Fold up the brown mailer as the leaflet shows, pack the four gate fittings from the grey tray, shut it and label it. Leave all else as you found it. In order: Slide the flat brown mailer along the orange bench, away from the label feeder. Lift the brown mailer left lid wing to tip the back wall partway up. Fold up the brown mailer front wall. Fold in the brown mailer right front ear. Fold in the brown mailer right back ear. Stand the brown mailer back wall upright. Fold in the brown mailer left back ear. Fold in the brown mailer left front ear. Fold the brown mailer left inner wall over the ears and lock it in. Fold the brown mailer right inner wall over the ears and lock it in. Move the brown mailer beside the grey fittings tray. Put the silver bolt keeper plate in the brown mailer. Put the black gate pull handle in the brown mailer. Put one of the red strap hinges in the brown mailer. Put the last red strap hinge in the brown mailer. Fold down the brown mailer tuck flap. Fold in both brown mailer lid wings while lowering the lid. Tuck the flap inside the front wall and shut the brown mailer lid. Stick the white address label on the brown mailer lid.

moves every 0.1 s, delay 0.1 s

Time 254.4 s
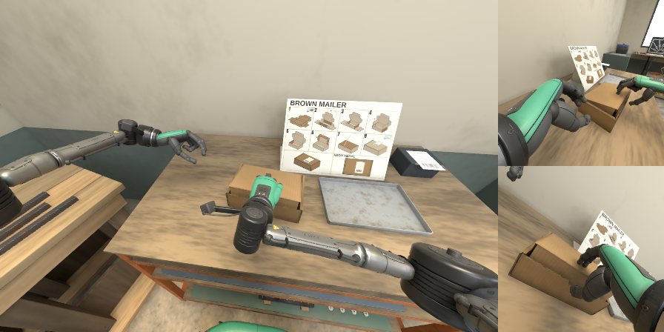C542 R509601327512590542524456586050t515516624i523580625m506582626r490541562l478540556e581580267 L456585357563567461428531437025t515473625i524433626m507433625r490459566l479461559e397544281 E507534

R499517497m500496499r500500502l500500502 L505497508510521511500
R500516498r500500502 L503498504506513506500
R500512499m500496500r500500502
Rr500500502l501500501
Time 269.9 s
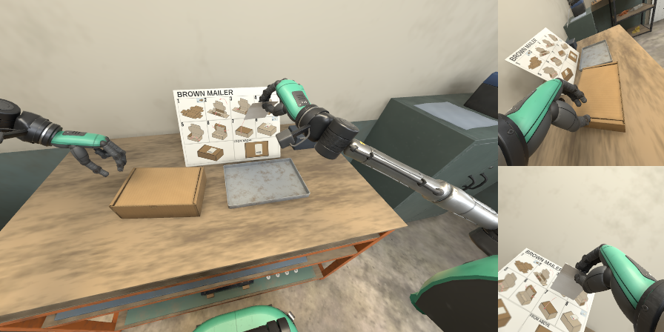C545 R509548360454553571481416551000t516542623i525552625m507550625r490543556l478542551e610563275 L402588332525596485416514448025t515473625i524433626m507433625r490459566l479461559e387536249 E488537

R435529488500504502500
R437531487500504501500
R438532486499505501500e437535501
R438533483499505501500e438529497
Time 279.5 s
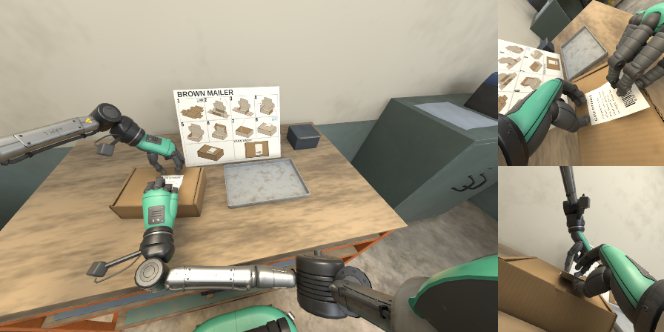C545 R439597319471553580495416554019t515530624i524564625m506564625r490540566l478539559e541596267 L436601345498600499404497473025t515473625i524434625m506433625r490460566l478461559e396537262 E488537

R499499508 L500493500
R499500508
R499500505
hold
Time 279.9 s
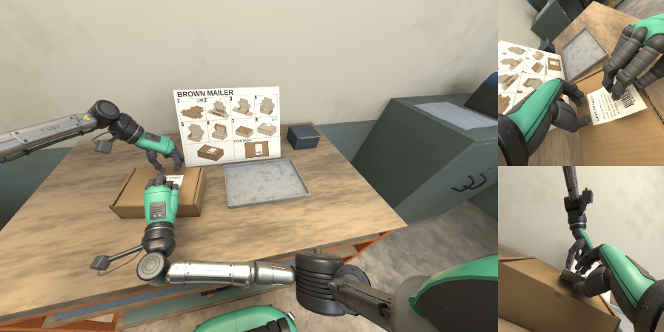C545 R439597322472553580495416554019t515530624i524564625m506564625r490540566l478539559e540596268 L436599345498600499404497473025t515473625i524434625m506433625r490460566l478461559e396536261 E488537

hold
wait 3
R501499499
hold
R500500499
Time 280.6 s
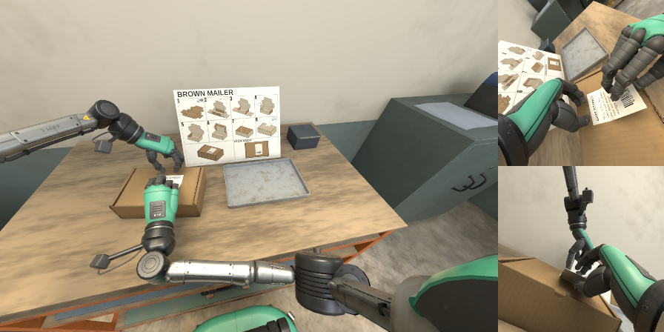C545 R439597322471553580495416554019t515530624i524564625m506564625r490540566l478539559e540596268 L436599345498600499404497473025t515473625i524434625m506433625r490460566l478461559e396536261 E488537

hold
R500500499
hold
Rt500504500i500496500m500496500 L496500497
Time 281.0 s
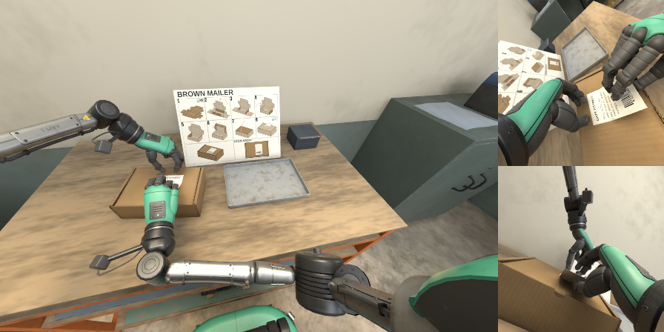C545 R439597322472553580495416554019t515530624i524564625m506564625r490540566l478539559e540596268 L436599345498600499404497473025t515473625i524434625m506433625r490460566l478461559e396536261 E488537

L488500493
Rt500504500i500496500m500496500 L481500490
Rt500504500i500495500m500495500 L478500489
Rt500504500 L478500488
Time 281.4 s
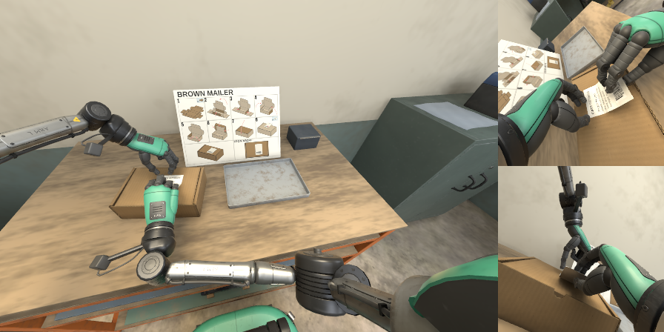C545 R439597322472553580495416554011t515534624i524560625m506559625r490540566l478539559e540596268 L431599342498600499404497472025t515473625i524434625m506433625r490460566l478461559e394536259 E488537

Rt500504500i500495500m500495500 L479501488
Rt500504500i500495500m500495500 L480501487
Rt500504500i500495500m500495500 L480502487
Rt500504500i500496500 L482504489
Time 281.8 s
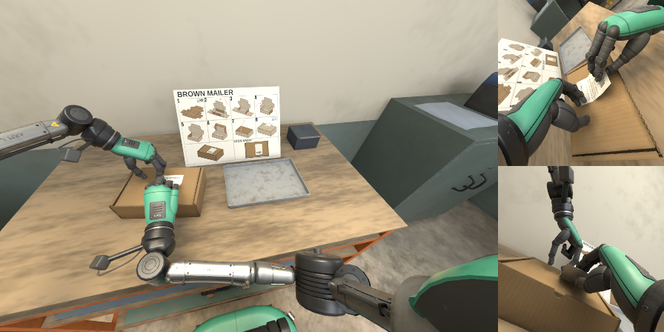C545 R439597322471553580495416554000t515538624i524554626m506553625r490540566l478539559e540596268 L423600337498600499404497473025t515473625i524434625m506433625r490460566l478461559e390536253 E488537

Rt500505500i500499500m500499500 L487507492
Rt501512495i498494497m499494496r500500499l501500499 L493507495
Rt503524489i496488494m499488493r500500497l501500497 L496504498
Rt505533481i495482491m498483489
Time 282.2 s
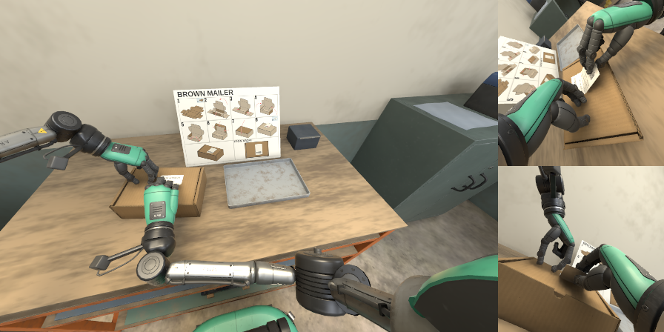C545 R439597322472553580495416554000t515540625i524552625m506552625r490540565l479539559e540596268 L418602334498600499404498473025t515473625i524434625m506433625r490460566l478461559e387537250 E488537

Rt505532483i496483492m499484491r500500497
Rr500500497l500500498
Rl500500498
Rr500500497l500501498
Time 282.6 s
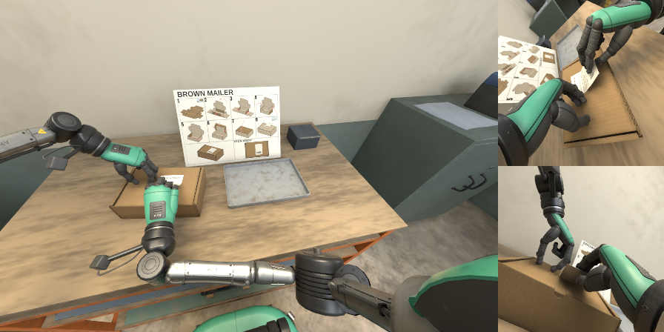C545 R439597322471553580495416554000t515542624i523551625m505551625r490540562l479540556e540596268 L418602334498600499404497473025t515473625i524434625m506433625r490460566l478461559e387537250 E488537

Rr500500497l501501498 L501502500
L501507500
Rt504531483r500501498l500501498 L500510499
L499510499
